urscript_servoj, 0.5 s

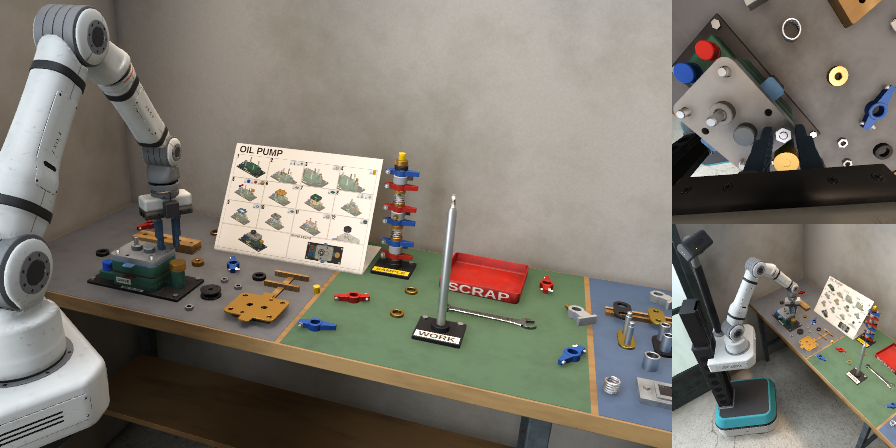R joints -36 30 110 0 40 131, 466 292 898, 0 0 -100, 99 -10 0, 26. Torso joints 483. Base. Camera -112 -967 1459, 62 70 -35, 76 -65 3
servoj([-0.6227, 0.5222, 1.9232, 0.0017, 0.6925, 2.2950])
rq_move(195)
set_torso([0.483])
set_base([0.000, 0.000, 0.0000])

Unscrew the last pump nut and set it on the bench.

servoj([-0.6221, 0.5206, 1.9239, 0.0032, 0.6950, 2.1812])
rq_move(255)
